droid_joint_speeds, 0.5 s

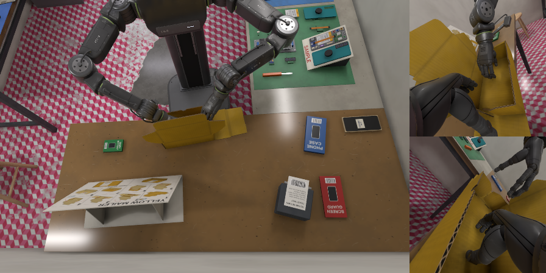R joints 85 40 -107 97 93 -32 -31, 526 -72 15, 18 -2 -98, 18 98 2, 48, tips 11 12 104, 17 72 105, 3 71 105, -11 74 102, -23 76 91. L joints 76 47 -82 110 74 -53 11, 507 82 102, 2 -3 -100, -60 80 -3, 81, tips 12 11 103, 18 -90 104, 3 -89 105, -10 -90 102, -24 -88 86. Torso joints 662. Base. Camera 1021 98 1089, -38 -5 -92, 12 99 -11

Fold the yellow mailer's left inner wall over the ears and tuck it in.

[0.00, 0.00, 0.00, 0.00, 0.00, 0.00, 0.00, 0.36, 0.000, -0.008, 0.001, 0.000, 0.005, 0.001, 0.000, 0.003, 0.000, 0.000, 0.000, 0.000, 0.000, 0.000, 0.000, -0.44, 0.78, 0.13, 0.35, 0.71, 0.77, -1.03, 0.33, 0.000, -0.027, 0.003, 0.000, 0.045, 0.003, 0.000, 0.039, 0.000, -0.001, 0.036, -0.001, 0.001, 0.028, 0.012, 0.000, 0.000, 0.000, 0.000]
